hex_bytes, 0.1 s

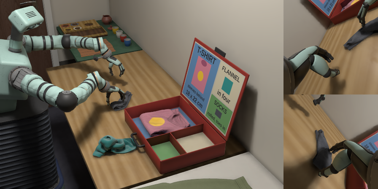R -164 1060 1720, 7 100 4, 88 -8 47, 69, tips 13 -2 104, 18 80 106, 4 80 105. L -169 1011 1938, 0 100 0, -99 0 17, 35, tips 13 -16 105, 18 -63 105, 4 -63 105. Base. Camera 1882, -1 51 86, 100 2 0

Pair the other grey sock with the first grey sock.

8017F984180080080024380080080080080080080080080080080080080080080091F800800800800800800800800800800800800
